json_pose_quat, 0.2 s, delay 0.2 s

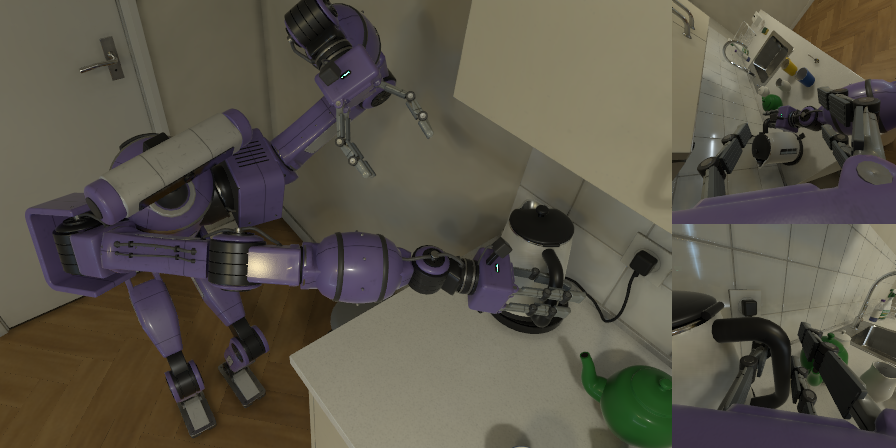R 770 486 192, 64 75 -13, 75 -66 -10, 31. L 519 277 438, 82 10 -56, -26 -80 -53, 100. Camera 1000 -180 924, -58 41 -70, 57 82 1
{"right": {"position": [0.770, 0.486, 0.192], "rotation": [0.306, -0.698, -0.280, -0.584], "gripper": 0.031}, "left": {"position": [0.519, 0.277, 0.438], "rotation": [0.188, -0.848, 0.250, -0.427], "gripper": 0.100}}

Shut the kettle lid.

{"right": {"position": [0.767, 0.491, 0.188], "rotation": [0.314, -0.707, -0.260, -0.578], "gripper": 0.000}, "left": {"position": [0.517, 0.275, 0.438], "rotation": [0.188, -0.848, 0.250, -0.428]}}
